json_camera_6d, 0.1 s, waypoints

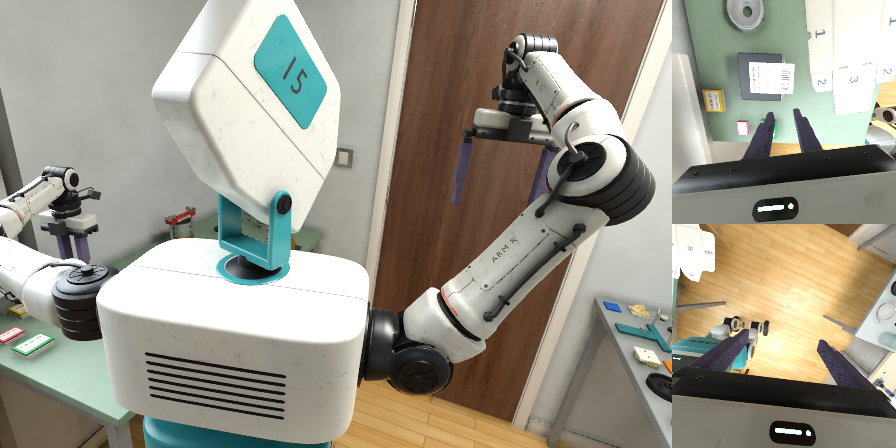R 301 -41 723, -9 92 37, 99 13 -9, 128. L -705 127 1037, -8 92 38, 98 14 -14, 35. Base. Camera 1566, 9 -92 -38
{"right": {"position": [0.301, -0.041, 0.723], "rotation": [0.128, -0.360, 0.924, 0.988, 0.127, -0.088], "gripper": 0.128}, "left": {"position": [-0.705, 0.127, 1.037], "rotation": [0.180, -0.358, 0.916, 0.980, 0.143, -0.136], "gripper": 0.035}, "base": [0.000, 0.000, 0.000]}

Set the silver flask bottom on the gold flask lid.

{"right": {"position": [0.302, -0.040, 0.721], "rotation": [0.129, -0.364, 0.922, 0.988, 0.129, -0.087], "gripper": 0.128}, "left": {"position": [-0.704, 0.126, 1.035], "rotation": [0.188, -0.359, 0.914, 0.979, 0.147, -0.144], "gripper": 0.035}, "base": [0.007, 0.000, 0.026]}
